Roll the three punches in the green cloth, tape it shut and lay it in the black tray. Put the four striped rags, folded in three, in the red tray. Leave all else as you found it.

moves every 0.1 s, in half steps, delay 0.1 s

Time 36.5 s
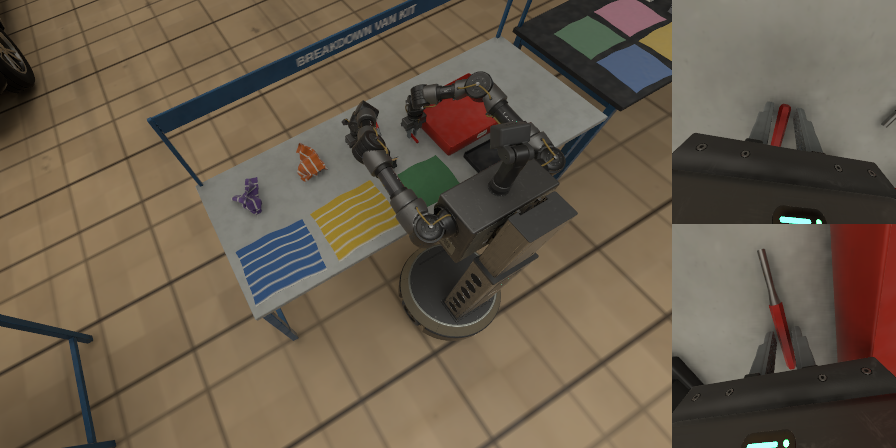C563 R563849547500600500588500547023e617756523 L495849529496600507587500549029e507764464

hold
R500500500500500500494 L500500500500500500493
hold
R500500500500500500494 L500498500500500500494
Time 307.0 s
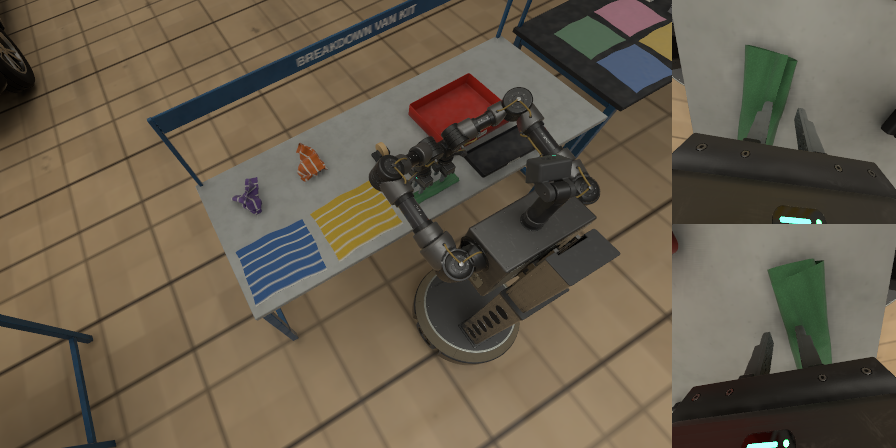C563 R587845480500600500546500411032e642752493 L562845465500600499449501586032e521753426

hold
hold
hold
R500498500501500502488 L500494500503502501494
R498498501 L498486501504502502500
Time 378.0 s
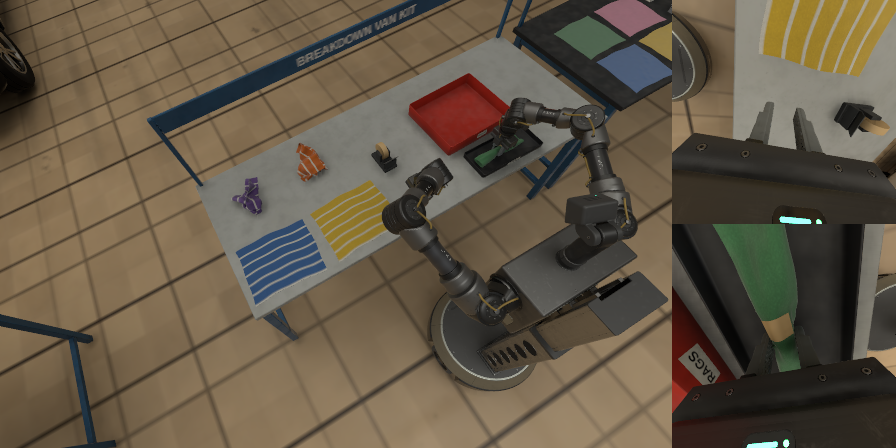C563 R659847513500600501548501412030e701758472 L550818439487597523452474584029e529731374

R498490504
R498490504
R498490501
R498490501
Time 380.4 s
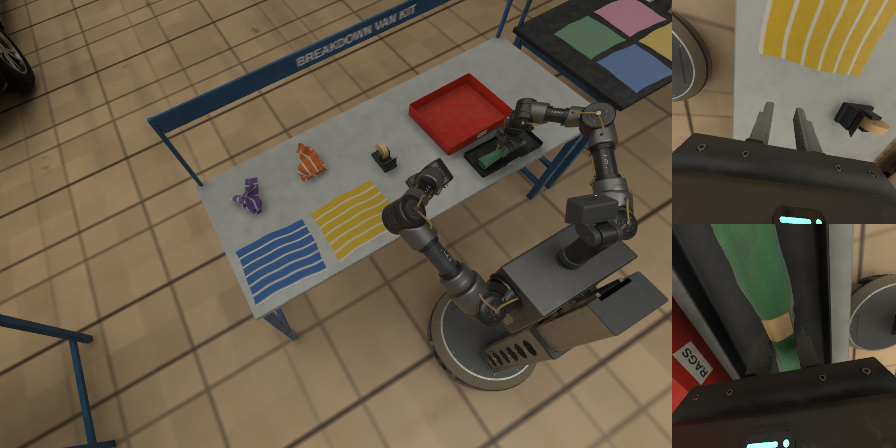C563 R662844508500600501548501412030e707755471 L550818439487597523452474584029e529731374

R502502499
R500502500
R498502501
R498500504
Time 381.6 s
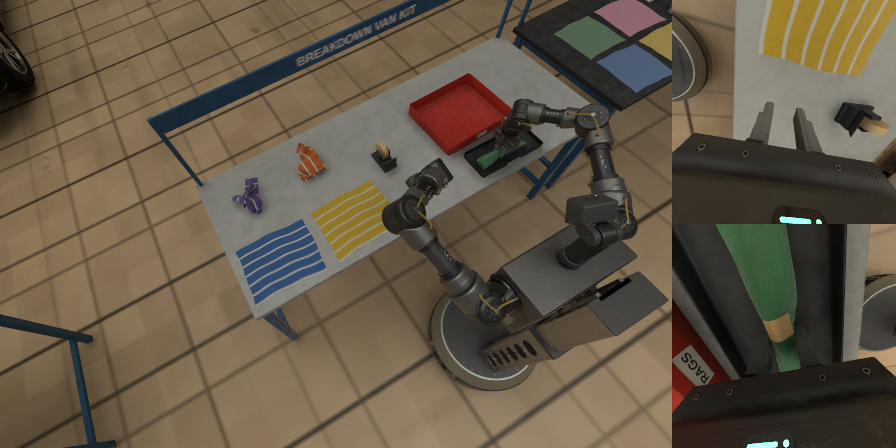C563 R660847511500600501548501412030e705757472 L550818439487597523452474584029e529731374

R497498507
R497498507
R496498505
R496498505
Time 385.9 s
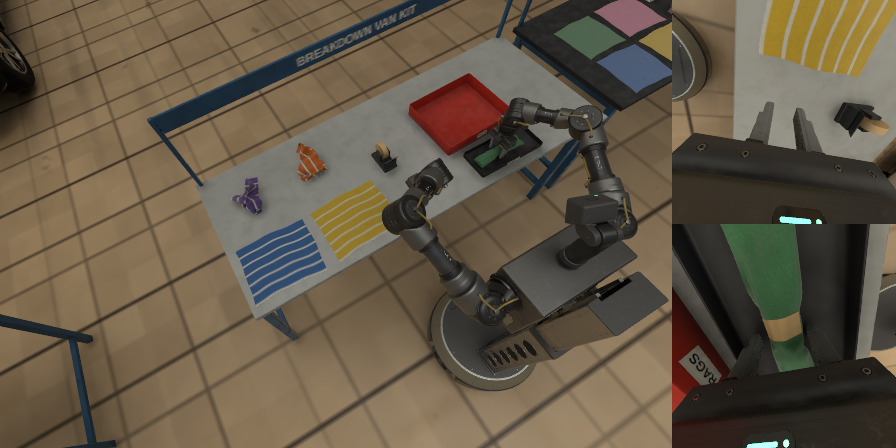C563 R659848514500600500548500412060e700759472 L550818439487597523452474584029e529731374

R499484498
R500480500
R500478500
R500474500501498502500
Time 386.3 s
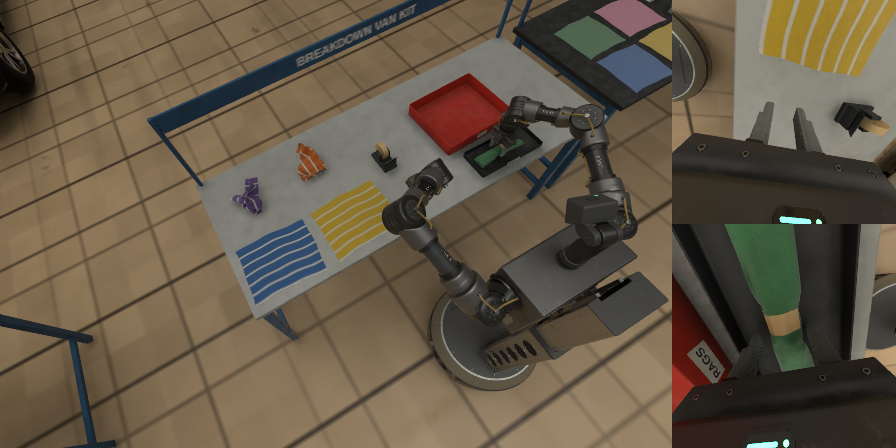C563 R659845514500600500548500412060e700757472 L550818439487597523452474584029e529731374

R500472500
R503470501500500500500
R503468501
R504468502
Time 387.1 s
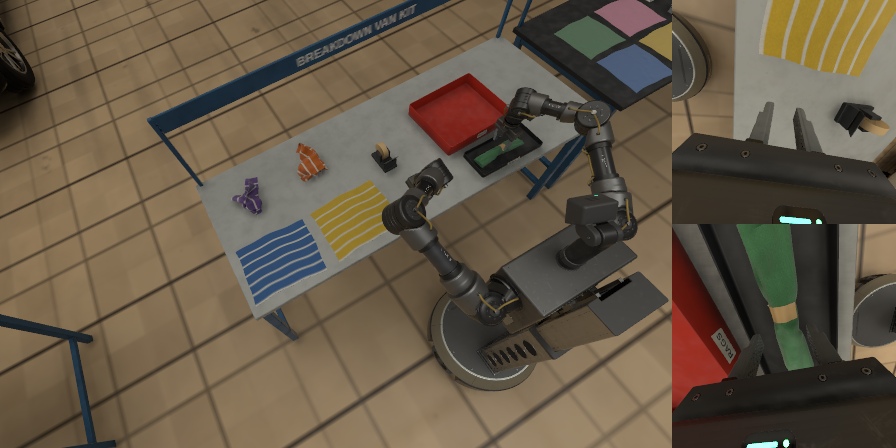C563 R659834514499600500548501412060e701751470 L550818439487597523452474584029e529731374

R500500500
hold
R499490498500500500480 L506498501499498498512
R496472493 L514496503499494498500
R488450489 L526494507495488496500
R481436486e485454484 L537492509494484494500
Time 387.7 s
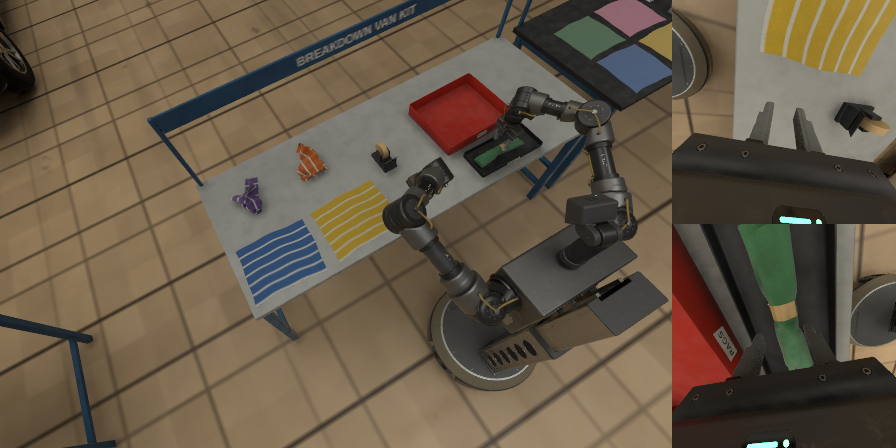C563 R659832514499600500548501412046e701749470 L551817439488597522450475583033e530730374

R472438482500496500500e475448480 L545490511493482493500
R465450479499486498500e471458481 L546490513493482493500
R457462478499478498500e466470484 L546490513493480493500
R451470479500474500500e462476486 L545490514493480493500
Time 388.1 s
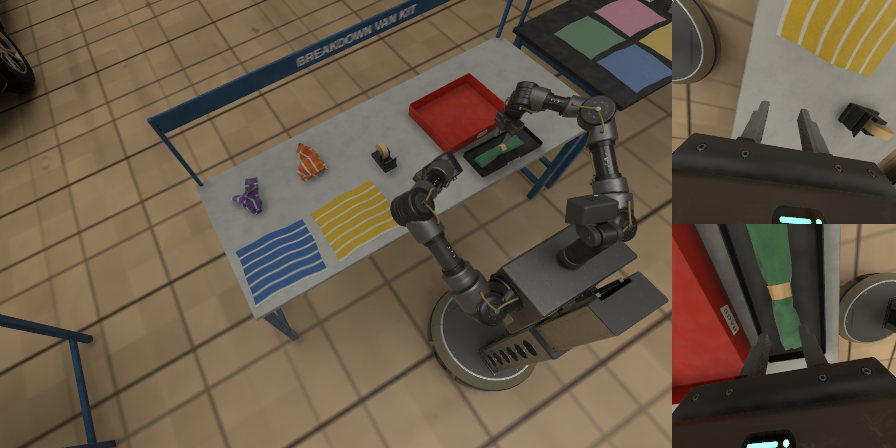C563 R654820510500600500552501414040e697740466 L560815442490598516439481577041e537730380

R442474476500474500500 L547490515491480494500
R436474475500474500500 L546490513491482494500e545496526
R426476474500472500500 L548490512493482493500e549486521
R421480473500474500500 L545488514493480493500e545488518
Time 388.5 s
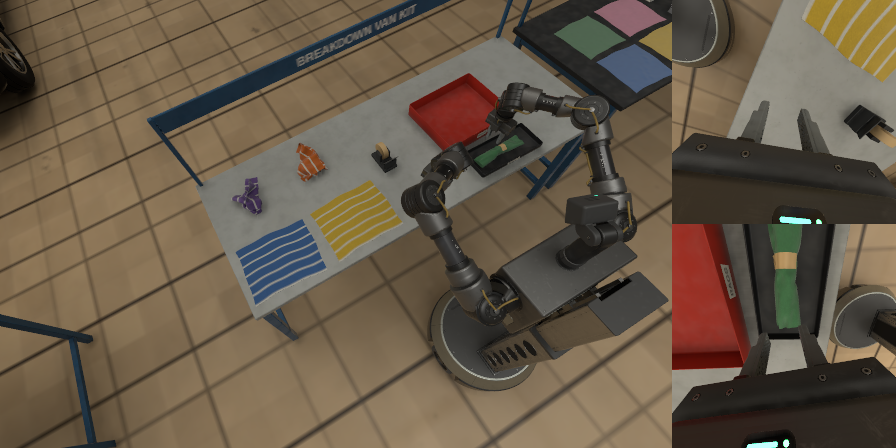C563 R642814505500600501567500426040e688736463 L570813445493599509428489568041e545730386

R411486469500474500500 L547488515493480493500e543498522
R405490471500474500500 L546490513493482493500e540504522
R409494473498476501500 L541492512493484493500e535504518
R424496478500482500500 L533492510494486494500e531500511
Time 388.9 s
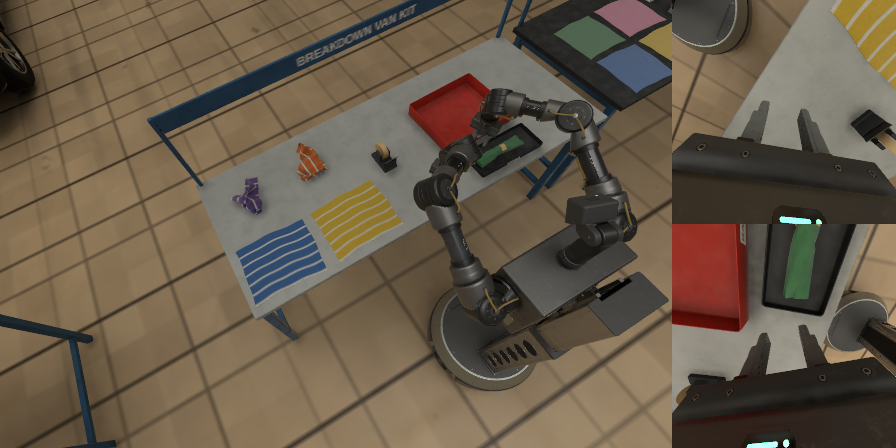C563 R624811499500600500580500440040e672734458 L580811448497600503419496558041e555728390

R453498485500488500500 L520496506498490497500e520496506
R480498494 Le508498502
L503498501
hold
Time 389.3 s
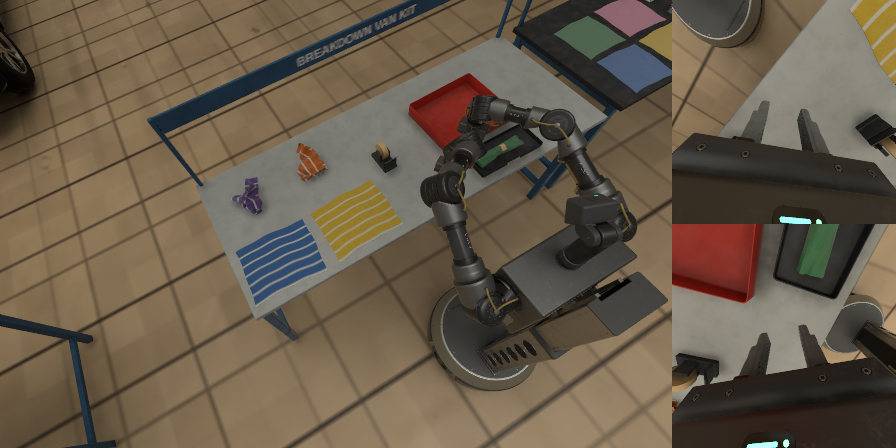C563 R613810496500600500585500448040e660736453 L584810449500600500415500552041e559728392

hold
hold
hold
B501500495
B501500486
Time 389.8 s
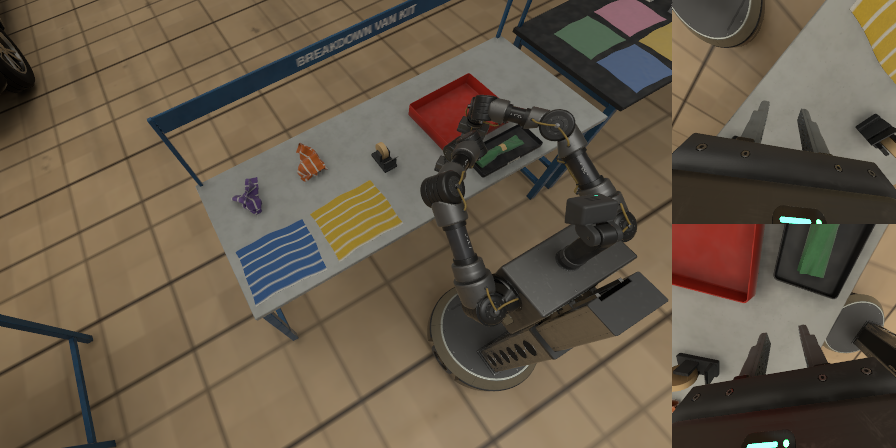C563 R613810496500600500585500448040e660736453 L584810449500600500415500552041e559728392

B502500476
R504500500 B504500466
R504500500 L504500502 B505500457
B505500448
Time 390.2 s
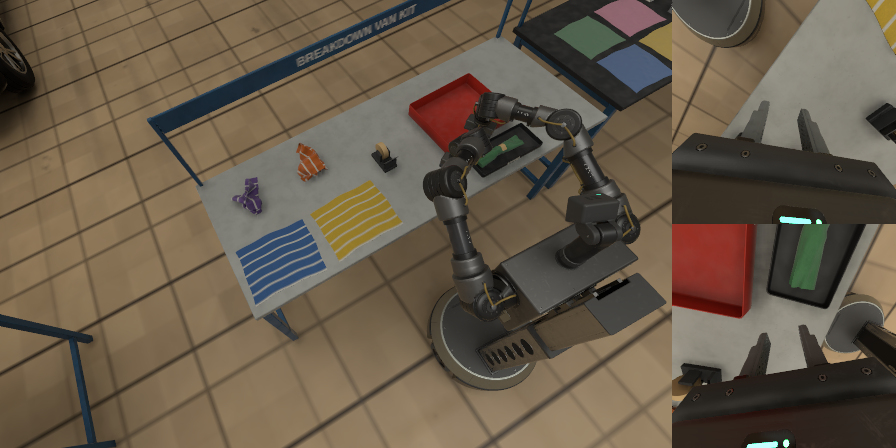C563 R623810499500600500582500442040e668736454 L591810454500600500418500557041e562728399

L503500501 B506500441
R503500501 B507500435
R503500501 B508499428
L503500501 B508499424
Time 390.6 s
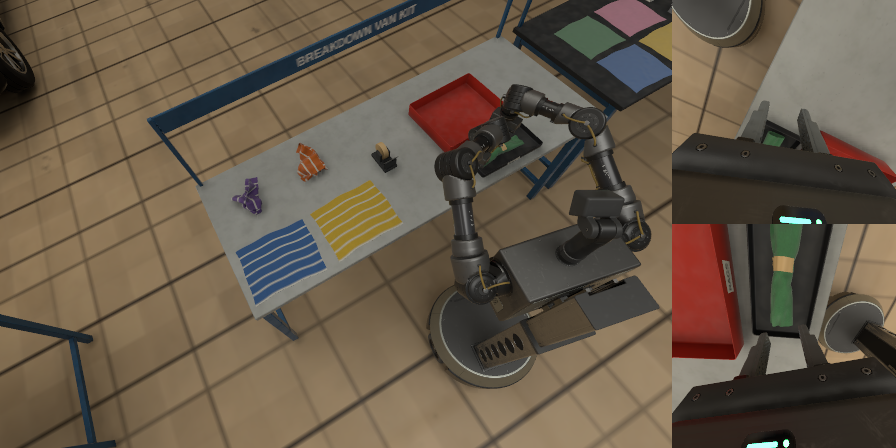C563 R651810504500600500571500429040e687736452 L612810466500600500429500570041e574728416

B508499421
R501498497 L502500499500502500500 B509499418
B509499418
B509499417
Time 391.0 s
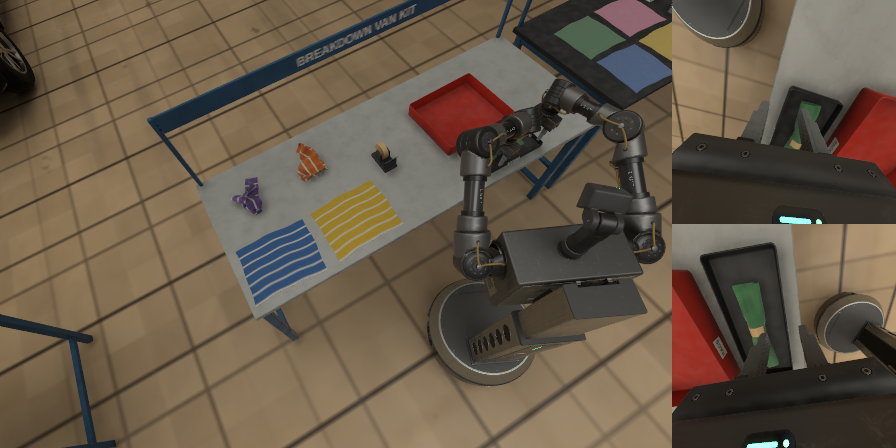C563 R689810504500600500553500415040e713736444 L643810475500600500448500585041e595728435

B508499419
B508499423
B508499427
B507499431
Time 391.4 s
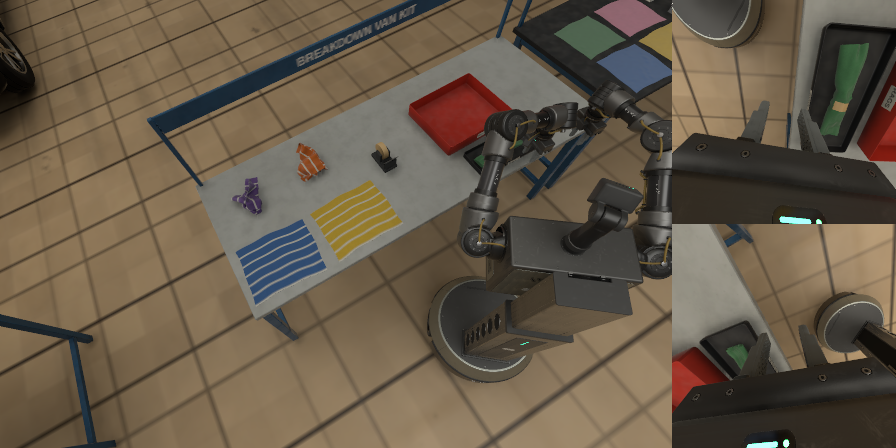C563 R728810494500600500531500405040e737736430 L676810477500600500470500595041e619728450

B506499437
L497498499 B506499444
B505500453
R497498502 B504500462
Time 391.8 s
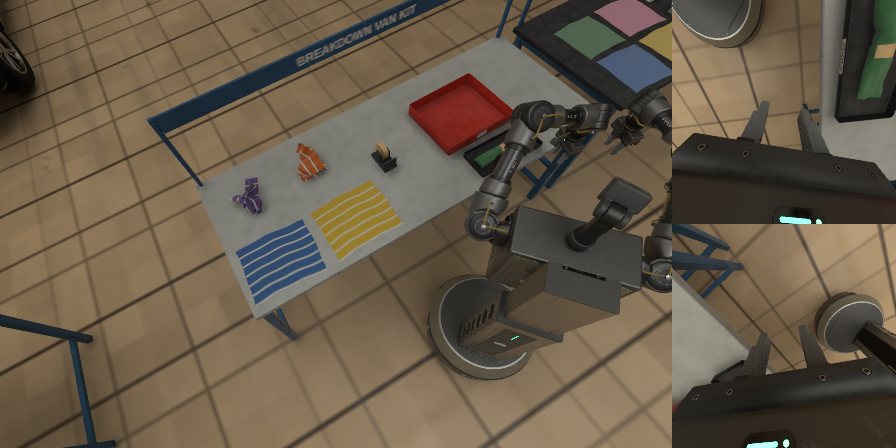C563 R756810479500600500512500401040e752736416 L702810473500600500488500599041e641728457

B503500470
L496500500500498500500 B502500480
R497500499 B501500490
R496500500 B504500500
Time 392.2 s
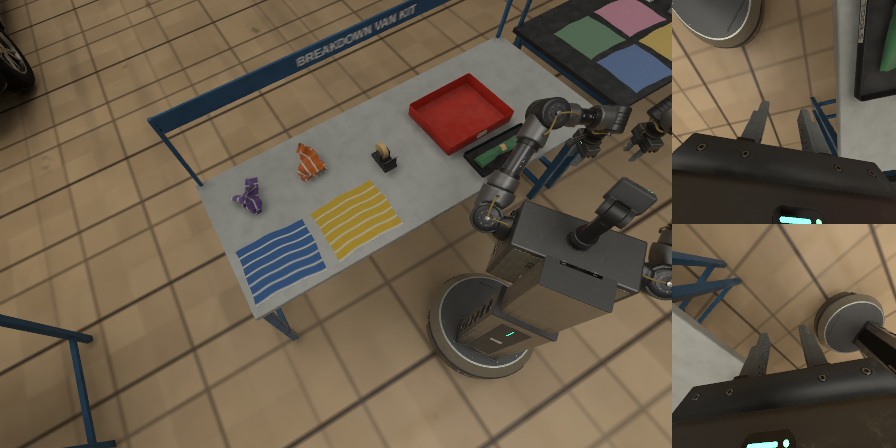C563 R768810471500600500503500400040e759736408 L713810469500600500497500600041e652728459

B512500509
B523500519
B534501527
R501506509 L501504509 B544501535
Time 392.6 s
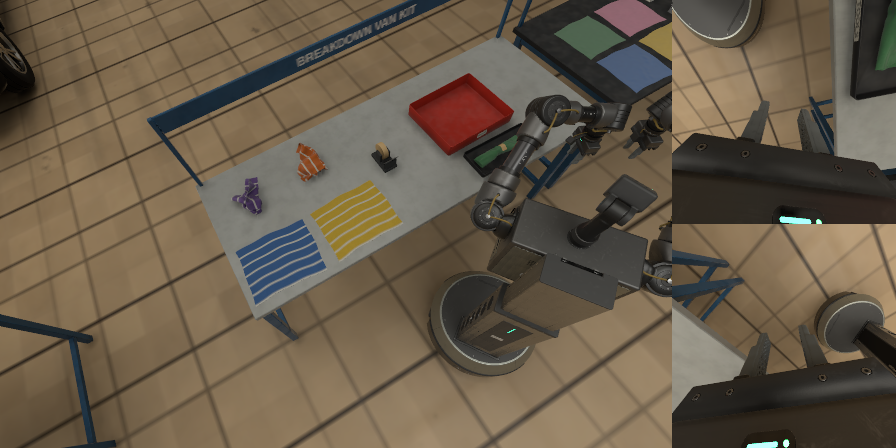C563 R768809476500600501505501400040e760736414 L713809474500600500495500600041e652728463

B552502540
L497500502 B559502545
B564503549
B567503551
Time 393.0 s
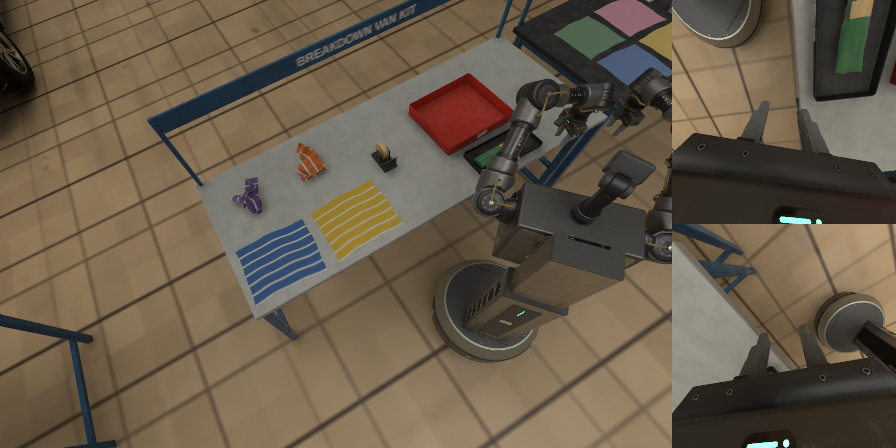C563 R761810509500600500516500401040e760736445 L707810500500600500484500599041e648728482

B568503551
R498500501 B567503549
B563503547
B558503543
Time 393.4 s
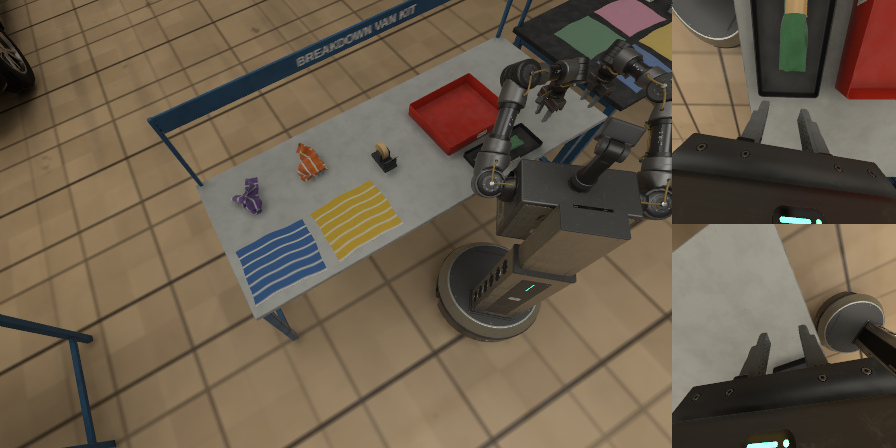C563 R747810550500600500531500405040e756736486 L695810533500600500469500595041e639728505

B552502538
B544502531
B534501524
R501496494 B524501517
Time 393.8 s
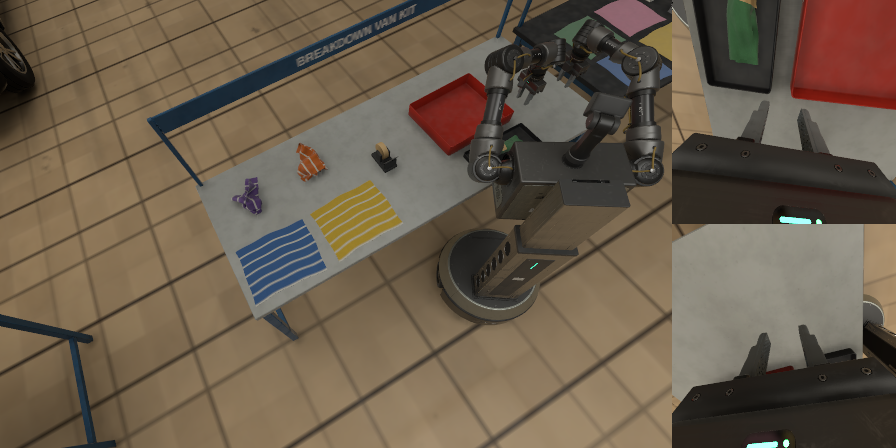C563 R732810580500600500542500409040e748736517 L682810557500600500458500591041e630728523

R503496493 L502496496 B512501509
B503500504
B500500506
L501498494 B500500513
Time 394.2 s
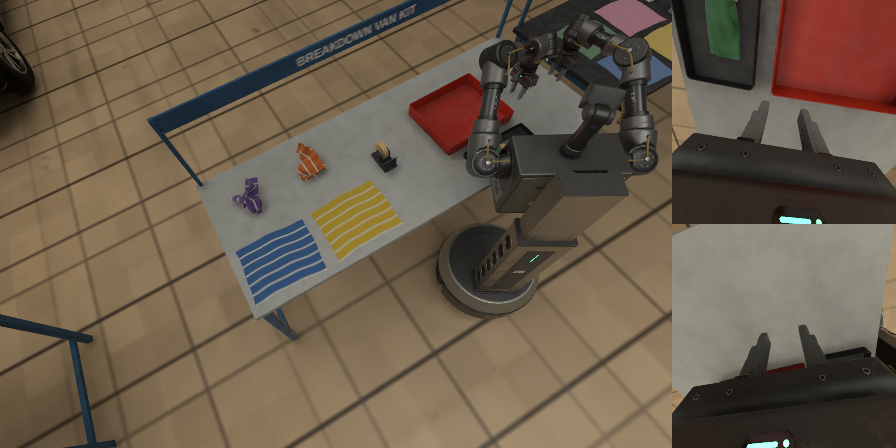C563 R727810588500600500545500411040e746736526 L678810563500600500455500589041e627728528

B501500520
R496502505 L495502503 B501501527
R497500502 B501501534
B501501540
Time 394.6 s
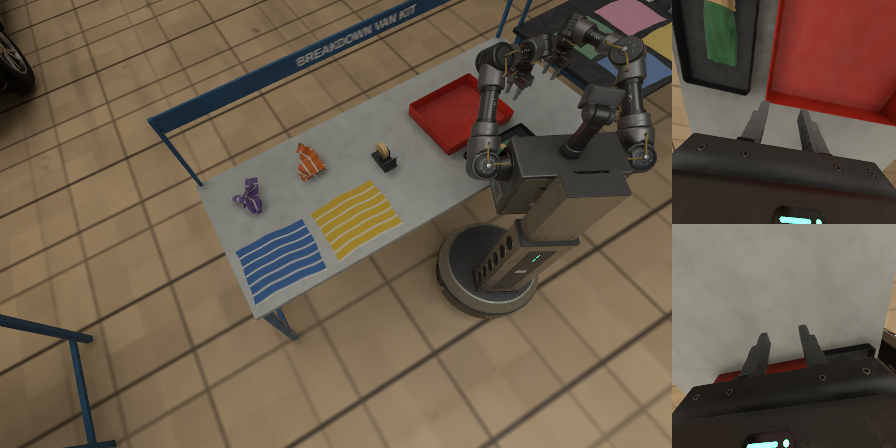C563 R719810591500600500549500413040e740736530 L671810563500600500450500587041e622728525

B502501546
L497500499 B502501552
R496500500 B503501556
B503501561
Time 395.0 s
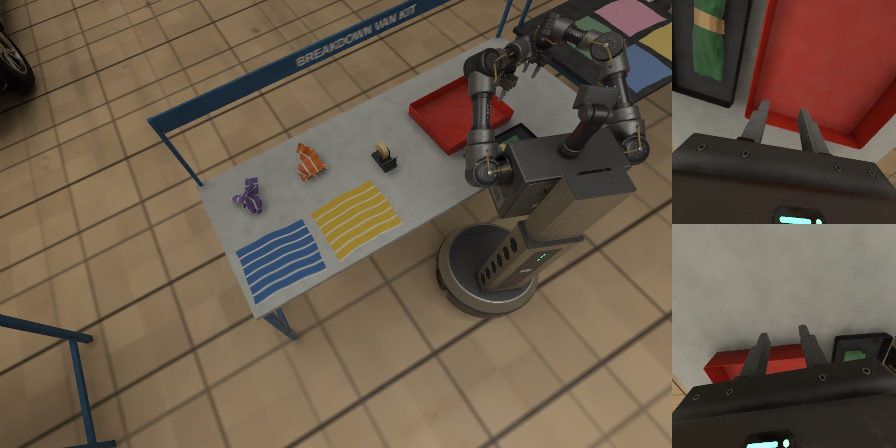C563 R697810595500600500561500421040e726736538 L653810562500600500439500579041e609728518

B503501566
B502501570
R499498498500498500500 B503501574
B503501578
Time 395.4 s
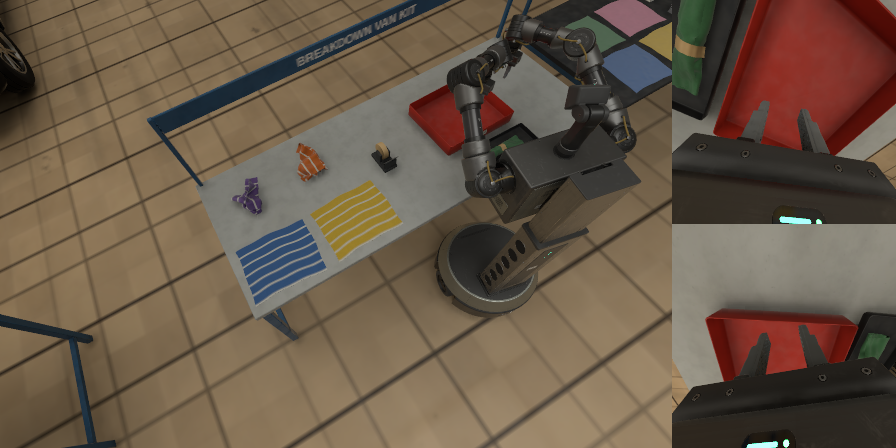C563 R664810597500600500575500434040e703736547 L627810556500600500425500566041e593728504

R497500499 B503501581
B503501584
B504501585
B503501586
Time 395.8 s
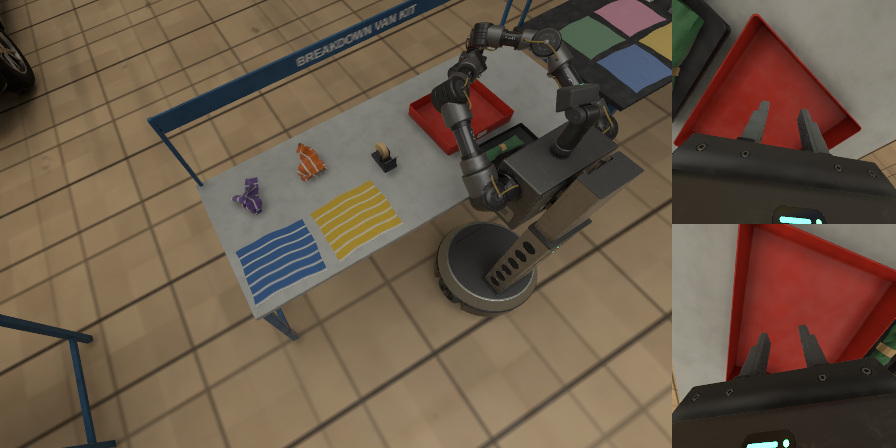C563 R623810591500600500589500454040e674736551 L598810543500600500412500547041e577728484

L499500498 B503501587
B503501586
B503501586
B503501585
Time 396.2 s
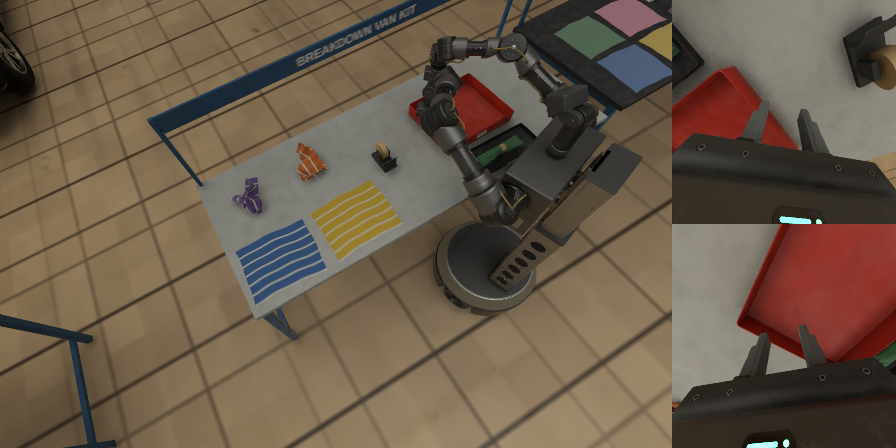C563 R583810574500600500598500478040e642736548 L571810520500600500403500522041e565728458

B503501583
B503501581
B503501580
B503501575
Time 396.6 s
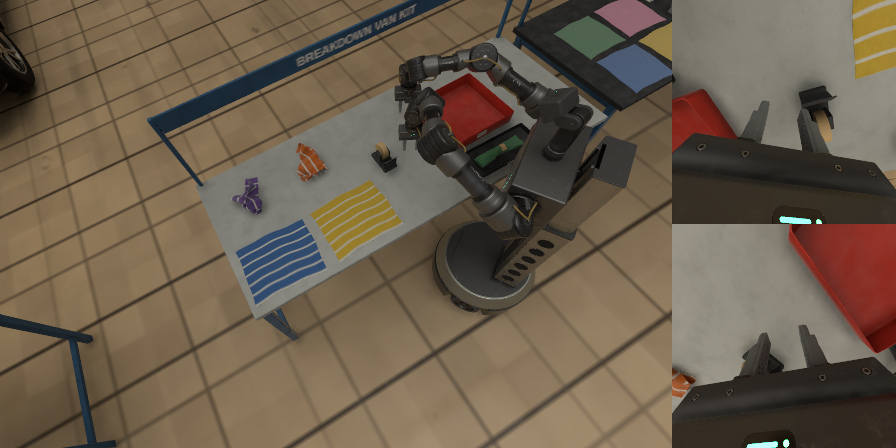C563 R549810548500600500600500503040e613736537 L551810493500600500400500497041e561728431

B502501572
B502501568
B502501566
L501498502 B502501559
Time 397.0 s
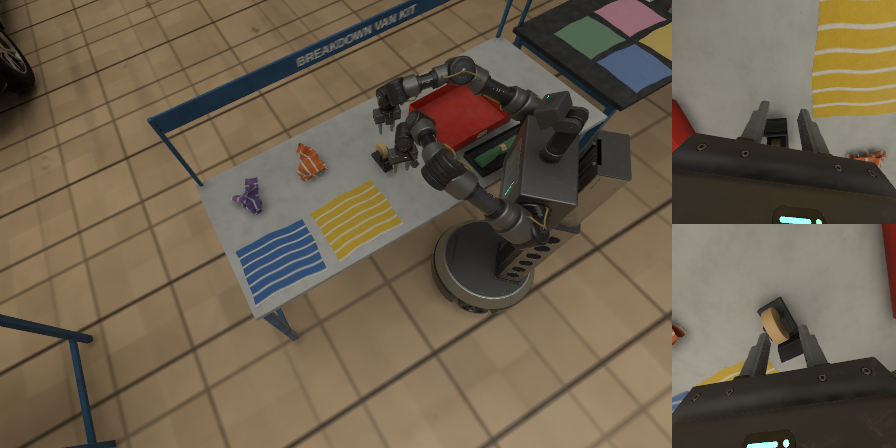C563 R526810519500600500597500525040e590736522 L540810465500600500403500476041e562728407

R501500502 B502501555
B501501550
B501501543
R502498503 B501501537
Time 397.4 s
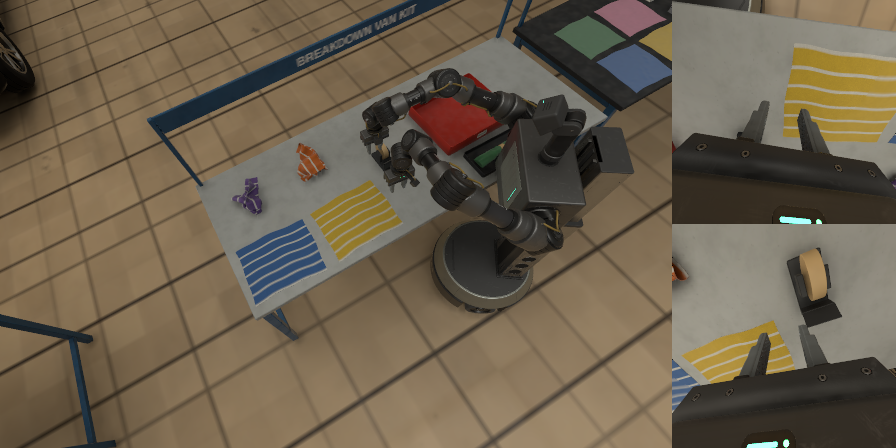C563 R513810494500600500592500540040e576736508 L535810444500600500408500460041e567728391

L501500502 B501501531
B500501524
B500501518
R502500503500502500500 B500501511
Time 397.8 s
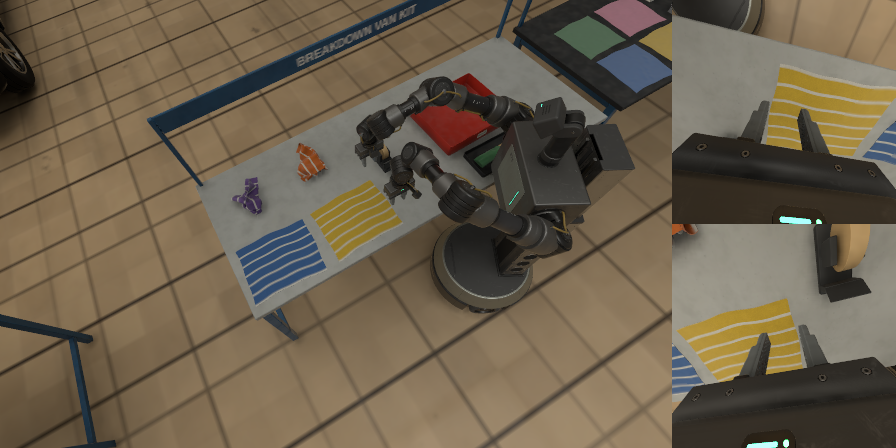C563 R508810479500600500587500549040e569736499 L534810431500600500412500452041e571728381

L501500502
hold
hold
hold
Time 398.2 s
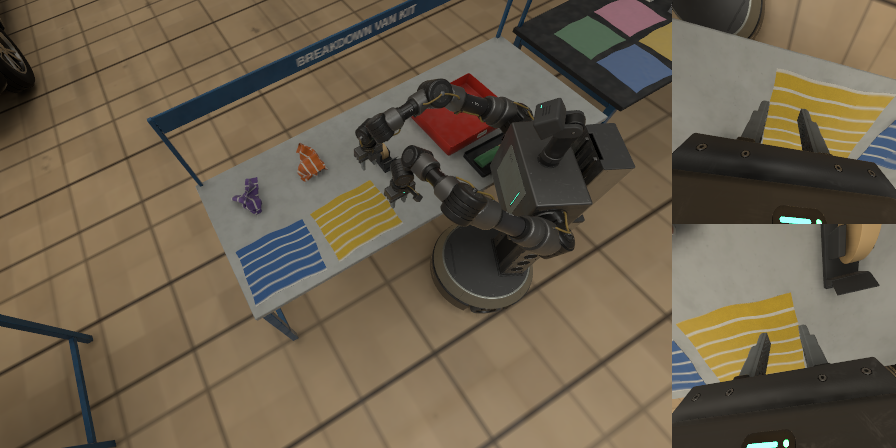C563 R507810477500600500587500549040e567736498 L534810429500600500413500450041e572728379

hold
R500512500 L502512499 B500500500
R500526500 L500526500
R498544501 L500544500
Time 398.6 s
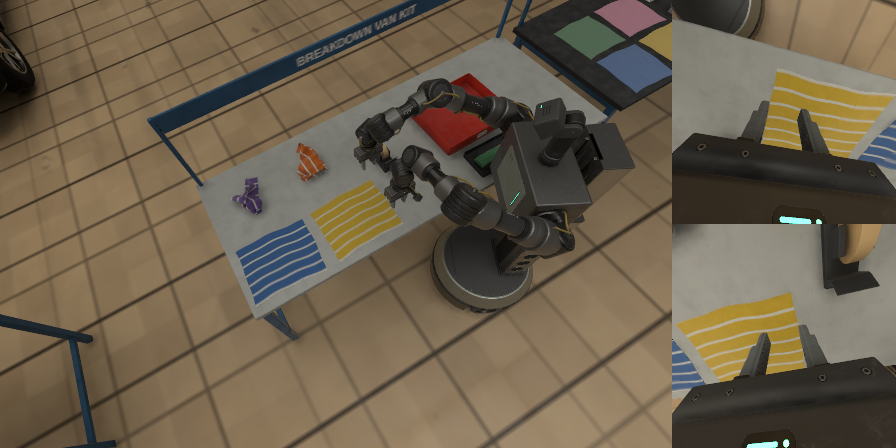C563 R507811477500600500587500549040e567736498 L535811429500600500413500450041e572729379

R498554501 L500556500
R500560500 L502560499
R501560502 L502560499
R501560502 L502560499
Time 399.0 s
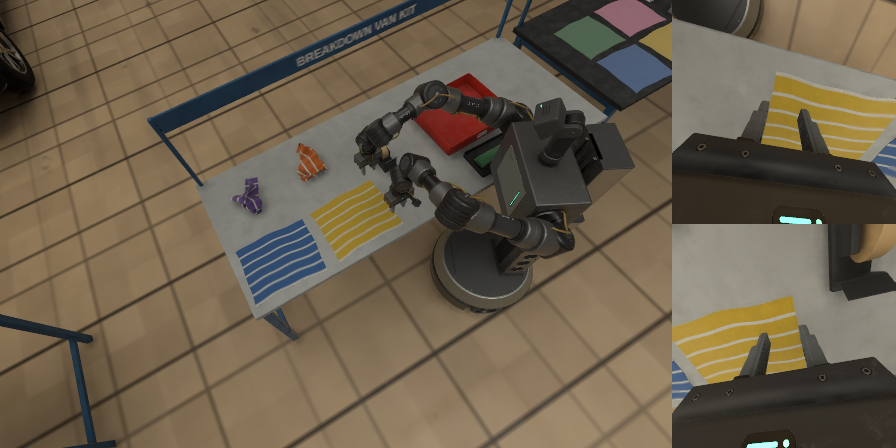C563 R507821477500600500587500550040e565742501 L534822429500600500413500450041e568735378

R498558501 L502560499
R498560501 L502560499e487534501
R500560500 L502560499e488532503
R500560500 L503560501
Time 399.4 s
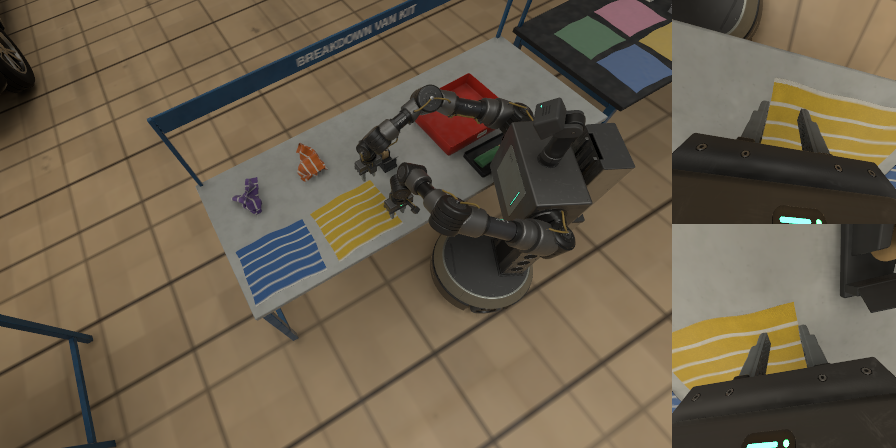C563 R507834477500600500587500549040e562749504 L535834429500600500413500450041e565743378

R501558502 L503558501
R501550502 L500548500
R500534500 L500534500
R500516500 L500516500
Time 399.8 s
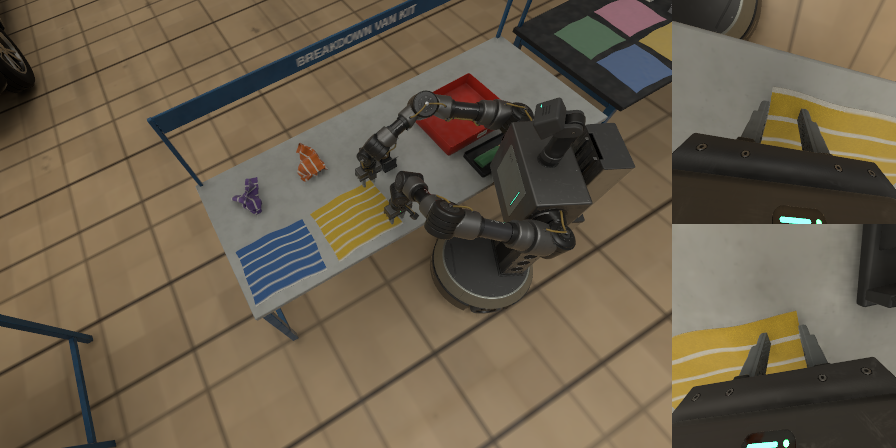C563 R507846477500600500587500549040e560757505 L535846429500600500413500450041e562751379

L502506499
R500500500
hold
hold
